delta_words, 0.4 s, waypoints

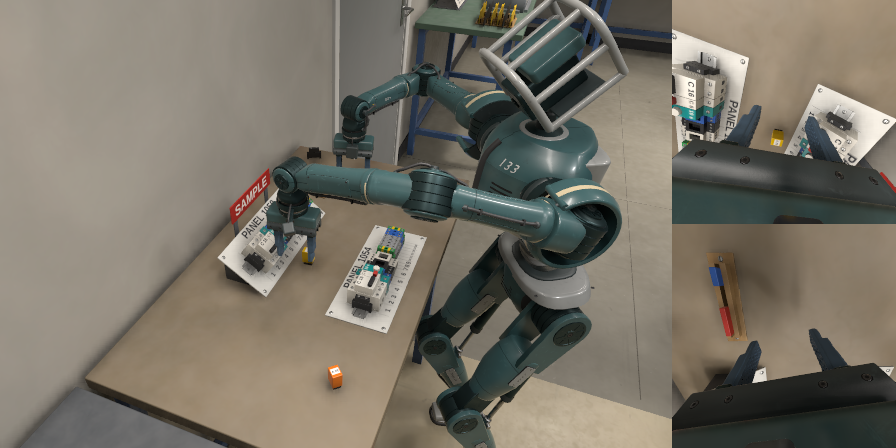R 55 830 1331, 0 100 1, 99 0 -15, 68. L -87 785 920, 0 100 0, -96 0 27, 62. Base. Camera 915, 0 61 79, 100 -1 0

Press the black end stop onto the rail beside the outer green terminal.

R left 72 up 3 away 140 ccw 8 L right 0
